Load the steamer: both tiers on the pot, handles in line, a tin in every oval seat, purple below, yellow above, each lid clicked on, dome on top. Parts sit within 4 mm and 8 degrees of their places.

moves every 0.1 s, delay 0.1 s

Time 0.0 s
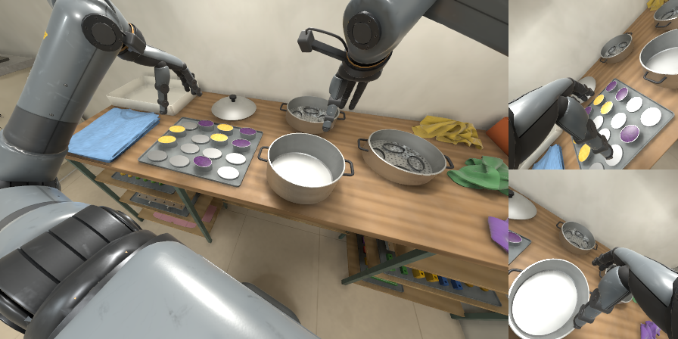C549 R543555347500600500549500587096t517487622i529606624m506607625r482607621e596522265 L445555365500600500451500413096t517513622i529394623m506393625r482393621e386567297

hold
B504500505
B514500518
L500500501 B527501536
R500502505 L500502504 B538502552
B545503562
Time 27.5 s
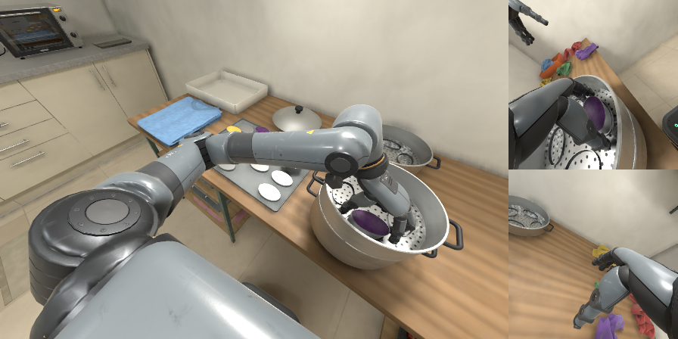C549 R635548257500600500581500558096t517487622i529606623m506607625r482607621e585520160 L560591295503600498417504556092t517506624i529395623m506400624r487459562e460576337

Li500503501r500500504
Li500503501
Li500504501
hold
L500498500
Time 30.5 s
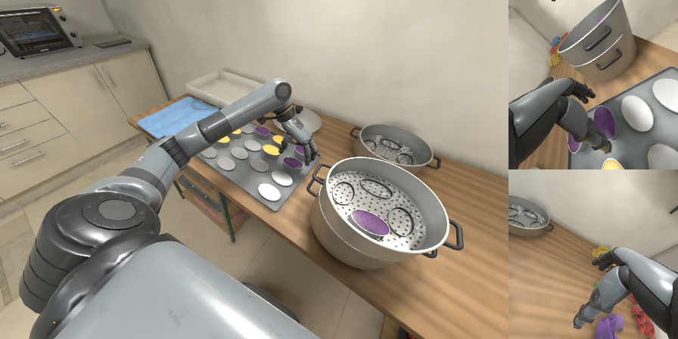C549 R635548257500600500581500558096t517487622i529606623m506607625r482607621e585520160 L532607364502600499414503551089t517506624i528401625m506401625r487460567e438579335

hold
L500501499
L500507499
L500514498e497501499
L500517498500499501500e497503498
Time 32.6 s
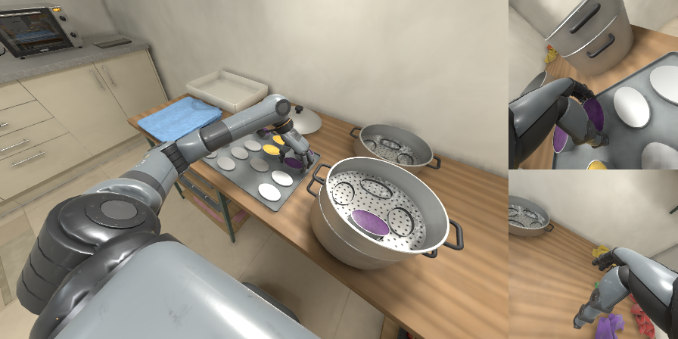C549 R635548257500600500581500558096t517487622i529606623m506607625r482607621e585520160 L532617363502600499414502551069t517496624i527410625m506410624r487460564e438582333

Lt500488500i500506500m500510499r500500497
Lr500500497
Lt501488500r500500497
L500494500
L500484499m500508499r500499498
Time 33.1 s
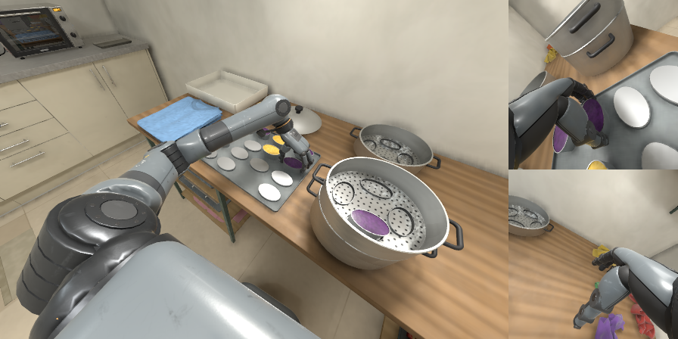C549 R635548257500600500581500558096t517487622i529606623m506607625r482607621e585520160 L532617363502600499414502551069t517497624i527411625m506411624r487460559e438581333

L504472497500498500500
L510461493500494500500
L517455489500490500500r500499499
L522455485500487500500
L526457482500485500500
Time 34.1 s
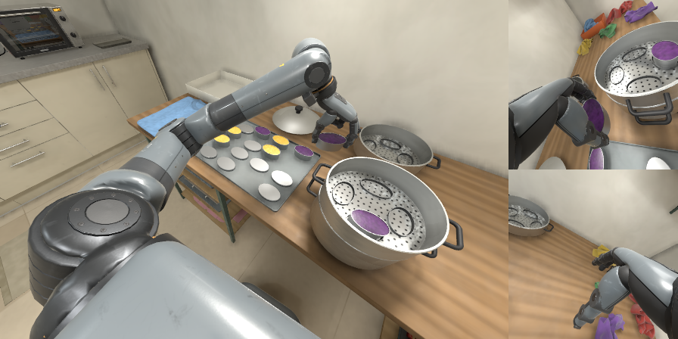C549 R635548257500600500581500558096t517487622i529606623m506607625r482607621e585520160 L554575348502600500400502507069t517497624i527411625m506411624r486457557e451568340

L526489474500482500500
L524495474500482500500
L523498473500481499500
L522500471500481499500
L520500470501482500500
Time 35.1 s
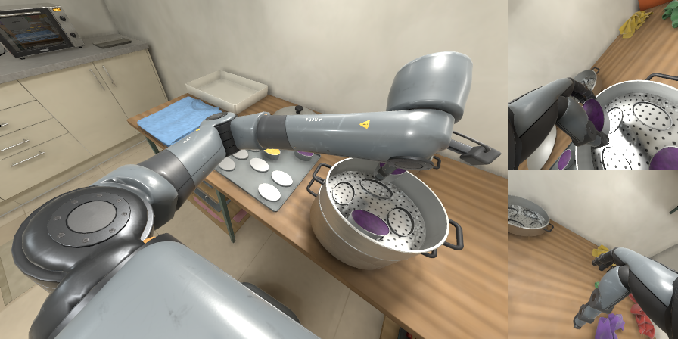C549 R635548257500600499581500558096t517487622i529606623m506607625r482607621e585520160 L578573316501600501419502441069t517497624i527411625m506411624r486457557e481562336

L514501466500482500500e534485486
L512502466500483500500e529474488
L510501471500485500500e524472489
L507501478500489500500e517476491
L504501487500493500500e510483494
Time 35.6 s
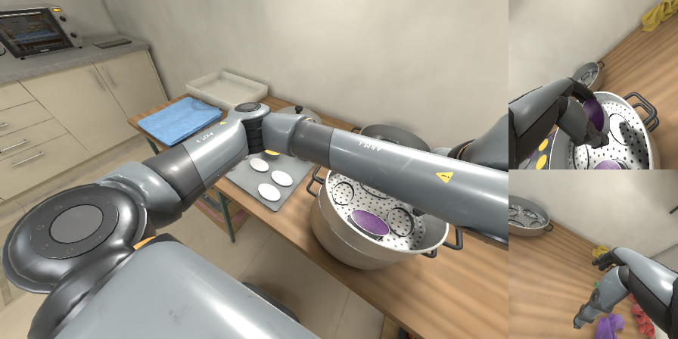C549 R634548257500600500582500558096t517487622i529606623m506607625r482607621e585520161 L584574300501600502438502421069t517497624i527411625m506411624r486457557e494553330

Le503491498
L500499500
hold
hold
L499507499500500499500e497496503
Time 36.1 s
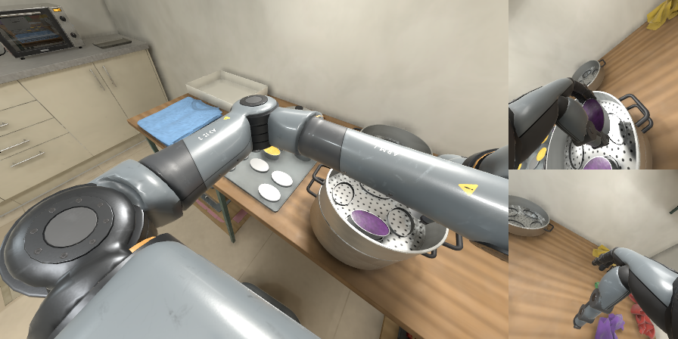C549 R634549257500600500581500558096t517487622i529606623m506607625r482607621e585520160 L584574298501600502442502419069t517497624i527411625m506411624r486457557e497549328

L499517499500499499500e496494504
L499524499500498499500e497502502
L499527499e498510501
L499526499500499499500e498511501
L499520499
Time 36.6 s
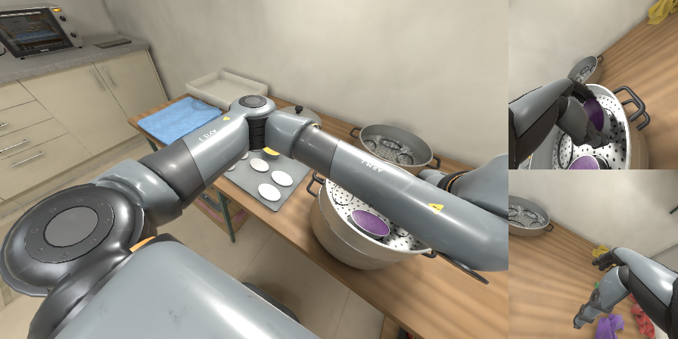C549 R634549257500600500581500558096t517487622i529606623m506607625r482607621e585520160 L584585298502600502443503418069t517497624i527411625m506411624r486457557e495550329

L499514500
L499510500t500490500i500504500m500506499
Lt500497500i500501500m500502500
Lt500501500i500499500m500499500
L500500500t500501500i500498500m500499500
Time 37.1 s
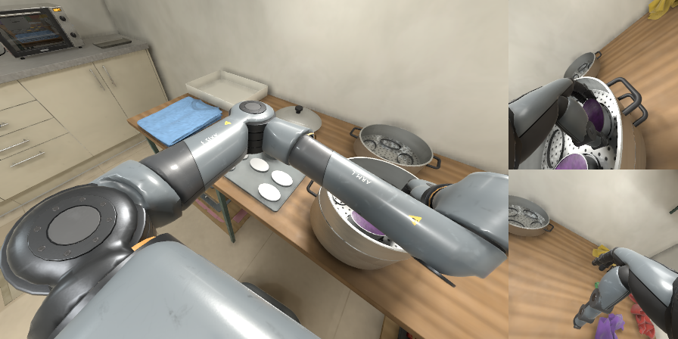C549 R635548257500600500581500558096t517487622i529606623m506607625r482607621e585520160 L584591297503600502444503417071t517498624i527411625m506410624r486457557e494553330

Lt500502500i500498500m500498500
Lt500502500i500497500m500497500
Lt500505500i501494500m500493500r500501502
Lt500507500i501492500m500491500r500501505
Lr500501505
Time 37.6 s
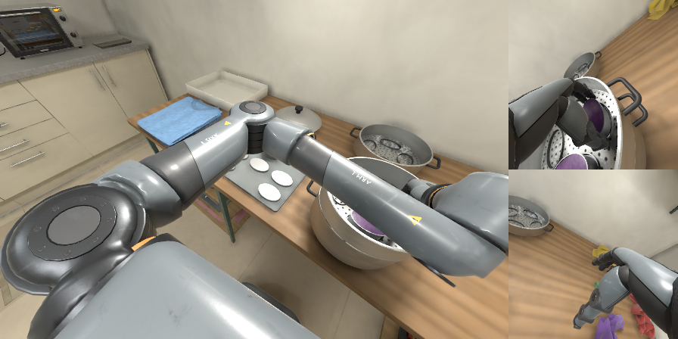C549 R635548257500600500581500558096t517487622i529606623m506607625r482607621e585520160 L584591297503600502444503417080t517502624i528406625m506405624r487458558e494553330

Lr500501505
Li500499500m500499500r500501505
Lr500501505
hold
hold
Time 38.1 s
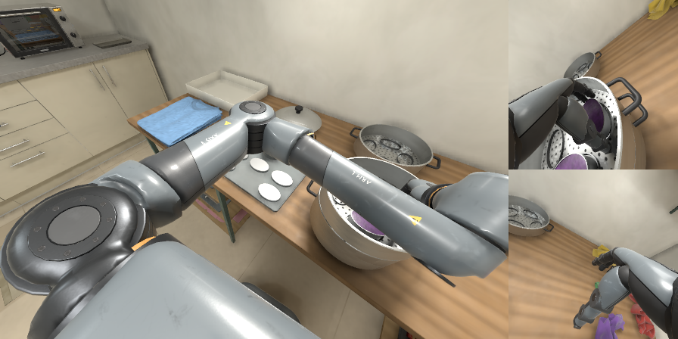C549 R635548257500600500581500558096t517487622i529606623m506607625r482607621e585520161 L584591297503600502444503417090t517507623i528400625m506400624r487460566e494553330

L500489500
L499478500
L499470501500501500500
L498467503500502500500t500499500m500501500
L495472510500505500500
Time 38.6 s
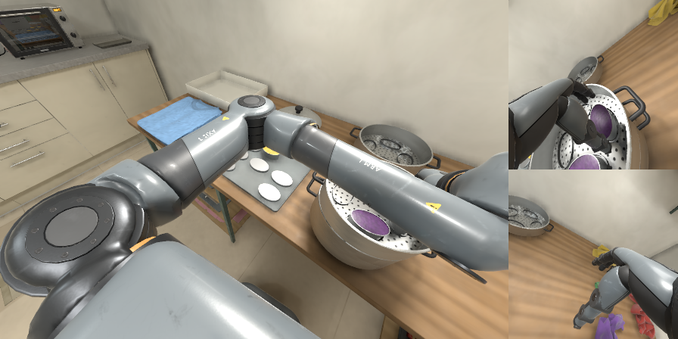C549 R635548257500600500581500558096t517487622i529606623m506607625r482607621e585520161 L584581298503600502443503418090t517507623i528400625m506400624r487460567e495550330

L492482517500510500500e480492513
L489491524500514501500
L486497529500517501500
L485500531500518500500
L485501532500518500500
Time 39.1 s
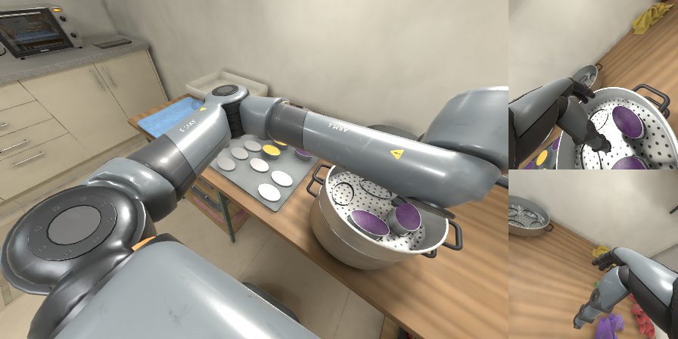C549 R634549257500600500581500558096t517487622i529606623m506607625r482607621e585520160 L577575311503600502423503436089t517506623i528400625m506401624r487460567e478549338

L486500531500518500500
L486500531499518500500
L486500531499518500500
L485501531500518500500
L485501531500518500500
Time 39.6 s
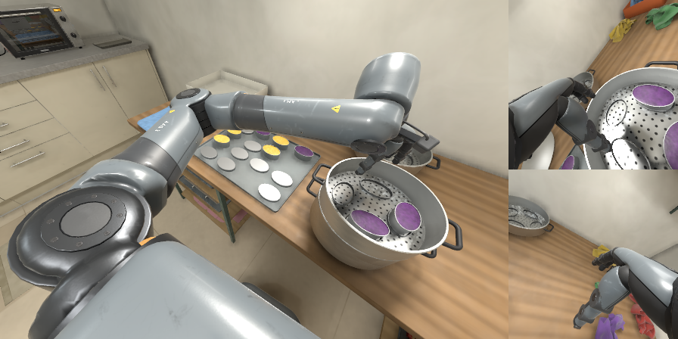C549 R635549257500600500581500558096t517487622i529606623m506607625r482607621e585520160 L570575327503600500407503463089t517506623i528400625m506401624r487460567e463552342

L486502532500518500500
L486504532500518500500
L486507531500518500500
L486511531500518501500
L485515531501518501500
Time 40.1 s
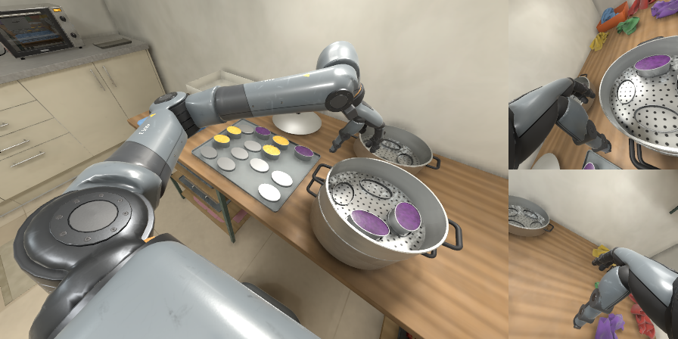C549 R635549257500600500581500558096t517487622i529606623m506607625r482607621e585520160 L563578344503600499400503497089t517506623i528400625m506401624r487460567e451554342

L485520531501518500500
L486524532500518500500
L486526532500518500500
L486528531500518500500
L486528531501518500500
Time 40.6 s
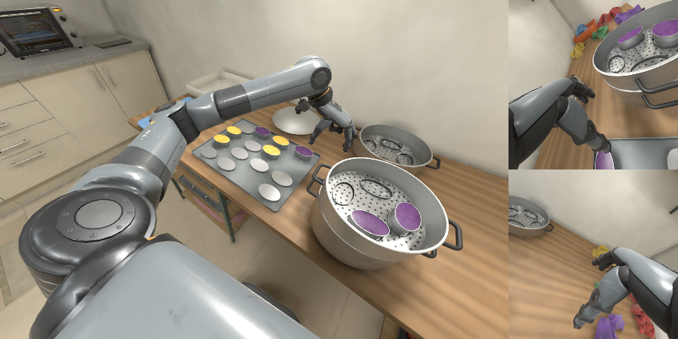C549 R635549257500600500581500558096t517487622i529606623m506607625r482607621e585520160 L555590361503600498405503530089t517506623i528400625m506401624r487460567e449559342

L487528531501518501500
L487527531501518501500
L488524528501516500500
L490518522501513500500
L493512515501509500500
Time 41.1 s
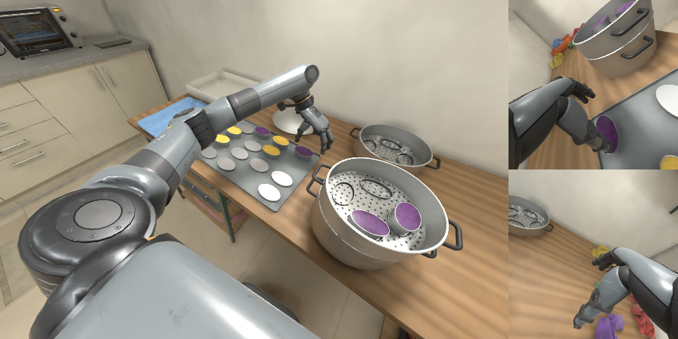C549 R634549257500600500581500558096t517487622i529606623m506607625r482607621e585520160 L547605377502600498419503559089t517506623i528400625m506401624r487460567e458563341

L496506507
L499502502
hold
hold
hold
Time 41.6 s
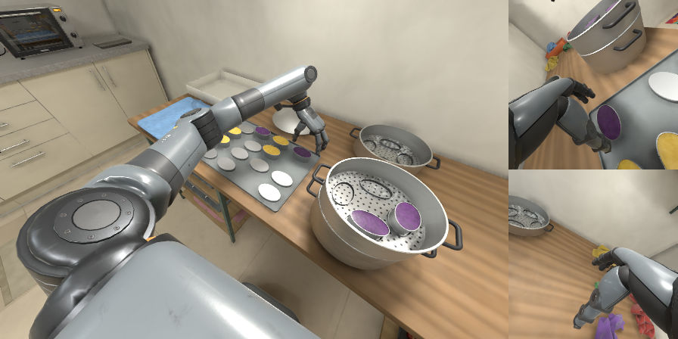C549 R635549257500600500581500558096t517487622i529606623m506607625r482607621e585520160 L546607380502600499423503563089t517506623i528400625m506401624r487460567e463563341

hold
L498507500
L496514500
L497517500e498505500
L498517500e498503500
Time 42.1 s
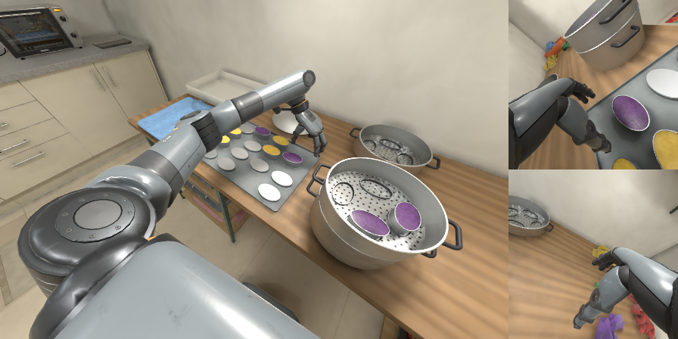C549 R635549257500600500581500558096t517487622i529606623m506607625r482607621e585520160 L545612380502600499423502563089t517506623i528400625m506401624r487460567e462564340

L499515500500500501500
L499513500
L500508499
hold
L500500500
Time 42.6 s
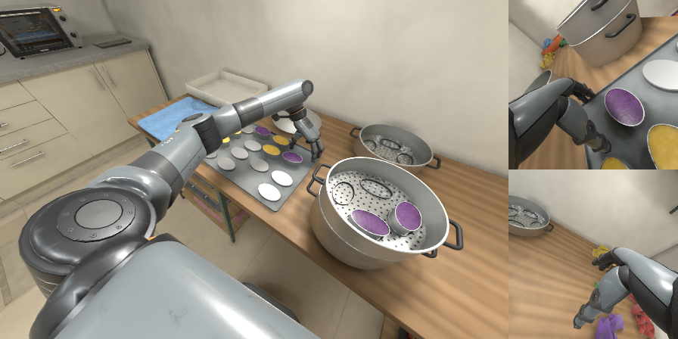C549 R635548257500600500581500558096t517487622i529606623m506607625r482607621e585520160 L545617379501600499423502563089t517506623i528400625m506401624r487460567e462566340

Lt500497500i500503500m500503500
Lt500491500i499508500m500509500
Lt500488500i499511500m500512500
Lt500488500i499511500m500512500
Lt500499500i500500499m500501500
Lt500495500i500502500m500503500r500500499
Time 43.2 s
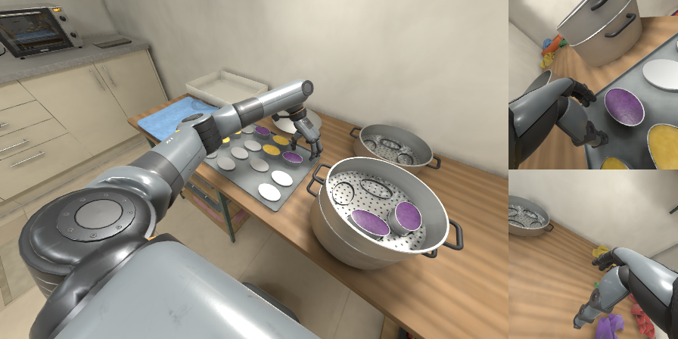C549 R635548257500600500581500558096t517487622i529606623m506607625r482607621e585520160 L545617379501600499423502563063t517493624i527413625m506414624r487460567e462566340

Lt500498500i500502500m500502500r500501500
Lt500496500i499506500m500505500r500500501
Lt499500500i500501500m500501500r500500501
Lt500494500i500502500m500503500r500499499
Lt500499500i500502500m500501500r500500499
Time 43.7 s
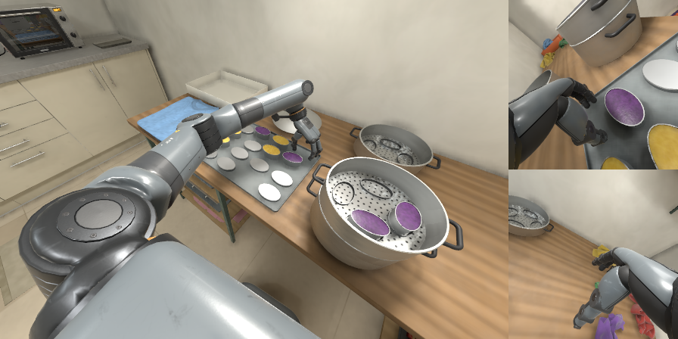C549 R635548257500600500581500558096t517487622i529606623m506607625r482607621e585520160 L545617379501600499423502563059t517491624i527415625m506416624r487460567e462566340

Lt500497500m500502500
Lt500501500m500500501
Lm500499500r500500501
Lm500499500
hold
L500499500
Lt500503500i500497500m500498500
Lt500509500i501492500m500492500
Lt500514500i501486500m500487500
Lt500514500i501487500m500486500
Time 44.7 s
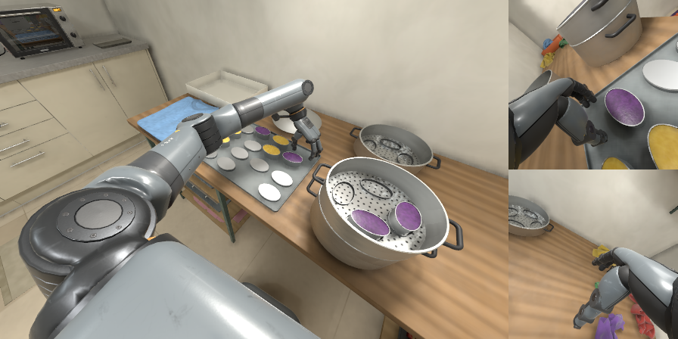C549 R635548257500600500581500558096t517487622i529606623m506607625r482607621e585520160 L545617379501600499423502563065t517494624i527412625m506412625r487460567e462565340

Lm500491500
hold
L499499500i500499500
L500494500
L500488500
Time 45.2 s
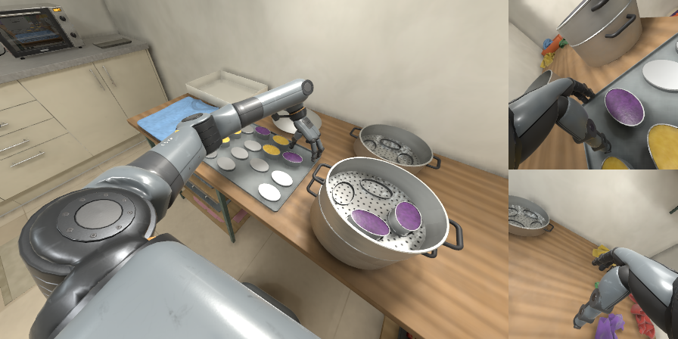C549 R635548257500600500581500558096t517487622i529606623m506607625r482607621e585520160 L545616379501600499423502563089t516506624i528401625m506401625r487460567e462565340

L500483499
L500481499
L500483500
L500487500
L500492500
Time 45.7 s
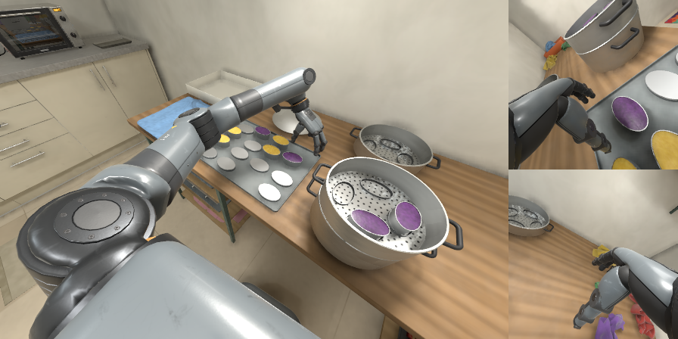C549 R635548257500600500581500558096t517487622i529606623m506607625r482607621e585520161 L545608379501600499423502563089t516506624i528401625m506401625r487460567e461562341

hold
L500500500
hold
Lt500498500i500503500m500502500
L499500499500497500500t500492500i499509500m500508500
L498500499500493500500t500489500i499512500m500511500
L496500498500488500500t500490500i500505500m500511500
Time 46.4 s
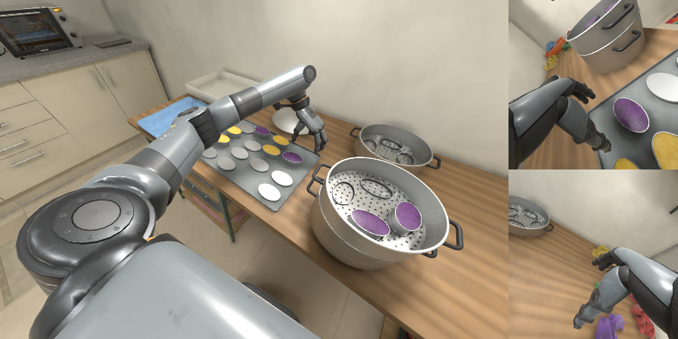C549 R634548257500600500581500558096t517487622i529606623m506607625r482607621e585520160 L545607379501600499422502562083t517503624i528404625m506403625r487460567e460562341

L495500498500485500500t500497500i500505500m500505500
L496500497500483500500t500497500m500503500
L496501496500482500500t500499500i500502500r500500499
L495501496500482500500t500494500i500503500m500503499r500500498e474500498
L495500497500482500500t500499500i500501500m500501500r500500499e476497498
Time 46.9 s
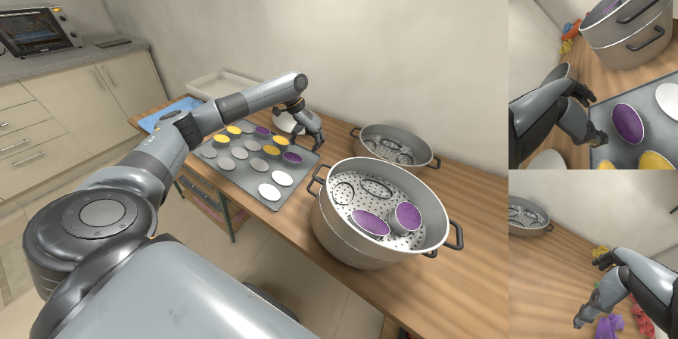C549 R635548257500600500581500558096t517487622i529606623m506607625r482607621e585520160 L542607378501600499406501534064t517494624i527413625m506413625r487460567e445564340

L495500497500482500500t500497500i500503500m500502500
L496501496500482500500t500501499i500499500m500499500r500500501
L496500496500482500500
L496500497500482500500t500502500
L495501497500482500500t500501500
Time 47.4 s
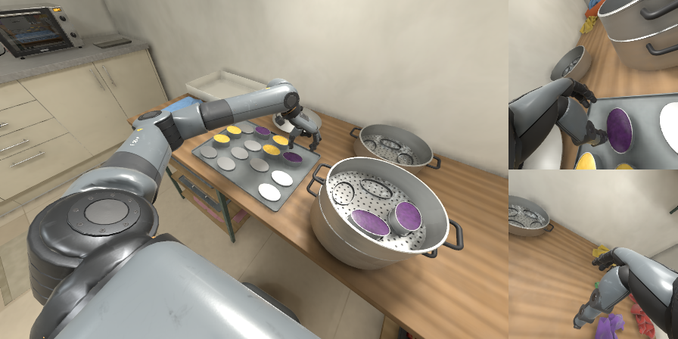C549 R635548257500600500581500558096t517487622i529606623m506607625r482607621e585520160 L540607376501600500400501500061t517492623i527414625m506414624r487460566e435563339

L495500497500482500500
L495500497500482500500
L496501496500482500500
L496500496500482499500
L496500497500482500500
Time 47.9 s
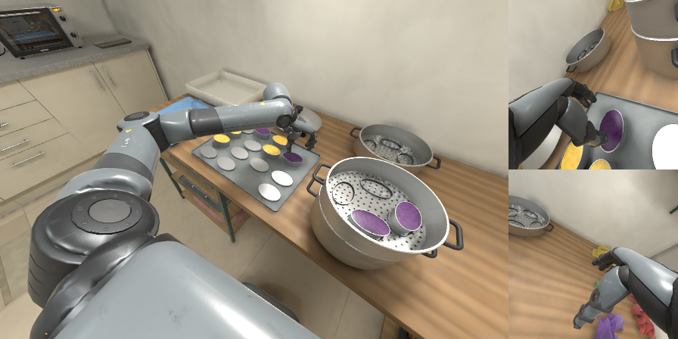C549 R635548257500600500581500558096t517487622i529606623m506607625r482607621e585520161 L538607374501600500406501467062t517493623i527414625m506414624r487460567e429563337

L496500497500482500500
L496500497500482500500
L495500497500482500500e498500499
L496500497500482500500
L496500497500483500500
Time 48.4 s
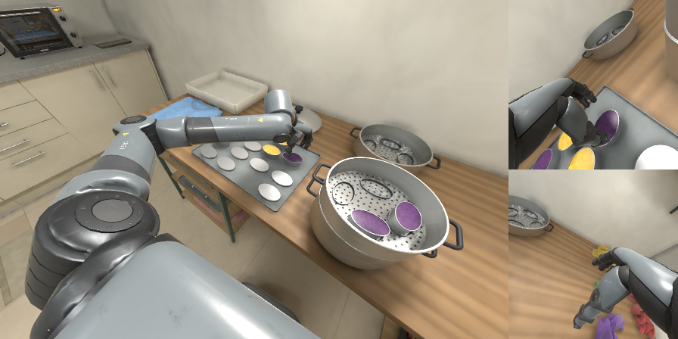C549 R634548257500600500581500558096t517487622i529606623m506607625r482607621e585520160 L535607373501600500421501439062t517493623i527414625m506414624r487460567e427565336

L496501496500483501500
L496500497500483501500
L496500497499484500500
L497500497499487500500
L498500498500491500500
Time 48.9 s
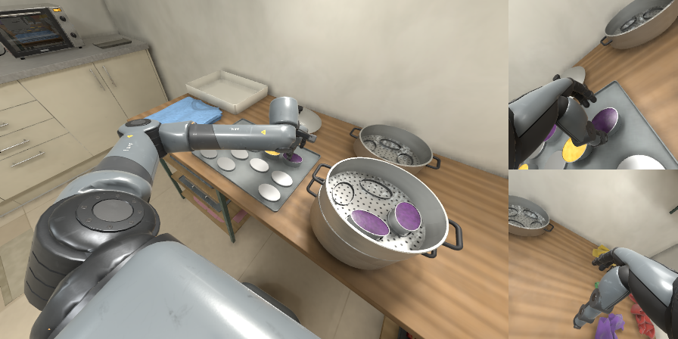C549 R634549257500600500581500558096t517487622i529606623m506607625r482607621e585520160 L533607371501600500446500416062t517493623i527414625m506414624r487460567e429567336

hold
hold
L500500500500500501500
hold
hold
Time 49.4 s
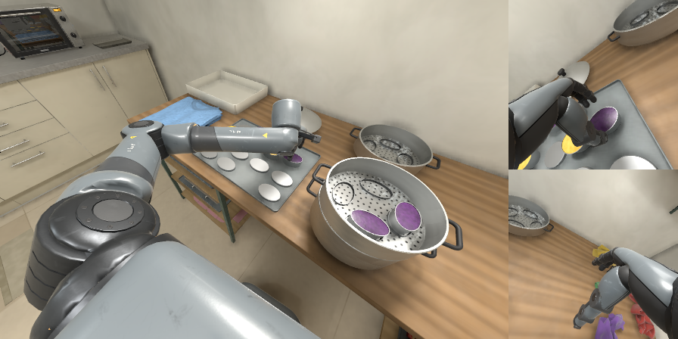C549 R635549257500600500581500558096t517487622i529606623m506607625r482607621e585520160 L533607371500600500451500413062t517493623i527414625m506414624r487460567e430568336

L500507500500499500500
L500514500
L500517500
L500516500
L500515500
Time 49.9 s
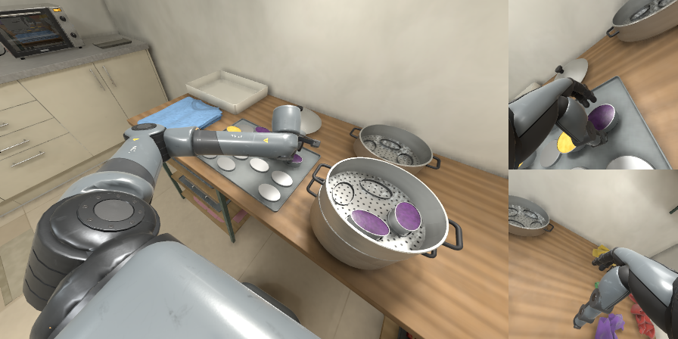C549 R635549257500600500581500558096t517487622i529606623m506607625r482607621e585520160 L533612371500600500452500412062t517493623i527414625m506414624r487460567e430570336

L500514500
L500508500
hold
hold
Lt500497500i500503500m500503500
Lt500491500i499508500m500508500
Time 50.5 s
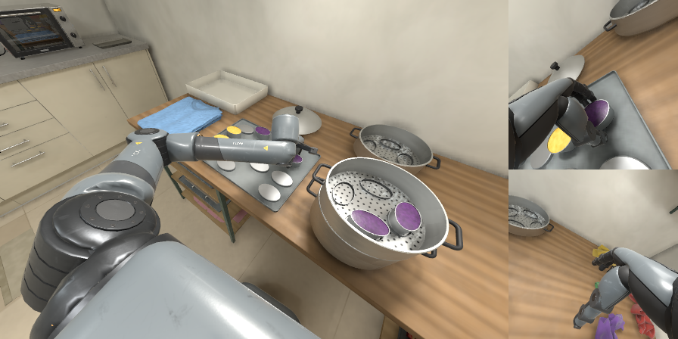C549 R635549257500600500581500558096t517487622i529606623m506607625r482607621e585520160 L533618371500600500452500412062t517493623i527414625m506414624r487460567e430572335

Lt500487500i499512500m500512500
Lt500488500i499512500m500512500
Lt500494500i499510500m500510500
Lt501498500i500500499m500500499
Lt501491499i500501499m500501499r500500497
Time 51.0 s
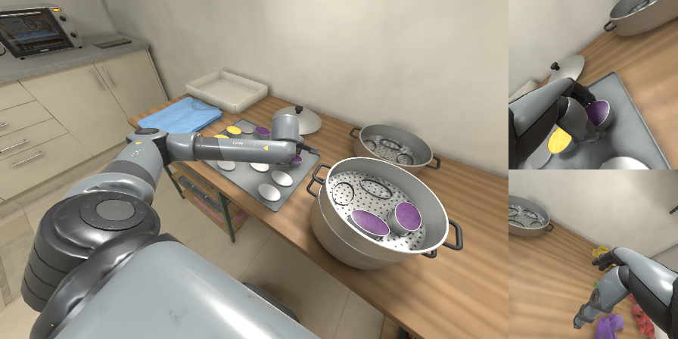C549 R635549257500600500581500558096t517487622i529606623m506607625r482607621e585520160 L533617371500600500452500412044t516486624i526425625m506425625r487460567e430572335

Lt501486498i500502499m500502498
Lt501487498i500504500m500504499r500500497
Lt501487498i499508499m500508498r500500497
Li499509499r500500497
hold
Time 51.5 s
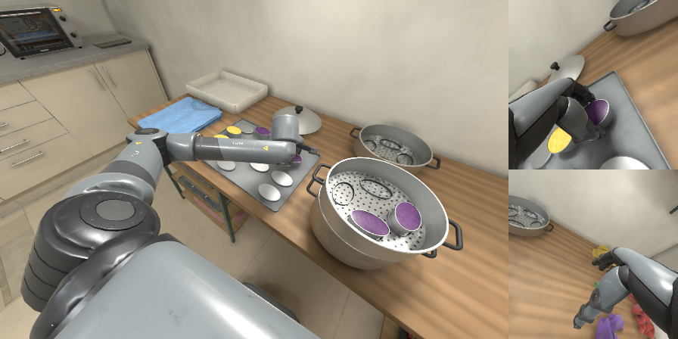C549 R635549257500600500581500558096t517487622i529606623m506607625r482607621e585520160 L533618371500600500452500412043t517483624i526423625m506423624r487460562e430572335

Lr500500497
L500498500
L500490499
L501480498500501500500m500507499r500499498e500488504
L503474494500505500500
L504471489500510501500
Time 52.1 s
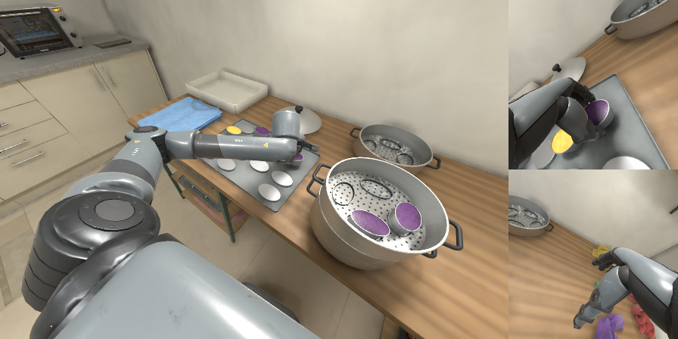C549 R635549257500600500581500558096t517487622i529606623m506607625r482607621e585520160 L533613370500600500451500413043t517483624i526424625m506424624r487459559e430570336

L506468484500515501500i500507499r500499499
L508465481500518500500
L509464479499518500500
L509463479499518500500
L509464480500519500500
